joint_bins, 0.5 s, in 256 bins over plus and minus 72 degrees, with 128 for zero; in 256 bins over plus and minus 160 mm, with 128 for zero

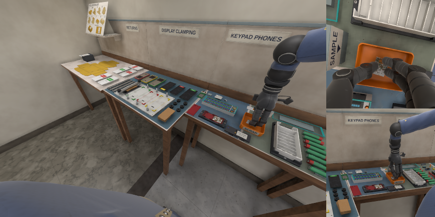R joints 128 24 -129 107 -67 27 -16, 735 -163 34, -3 -12 -99, -100 -1 3, 11, tips 0 -17 176, 15 13 176, -15 20 179. Torso joints 447. Camera 128 41 471, 64 41 -65, 53 -85 0

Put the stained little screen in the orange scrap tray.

126 129 130 128 126 127 128 18 128 121 130 128 132 129 128 132 129 128
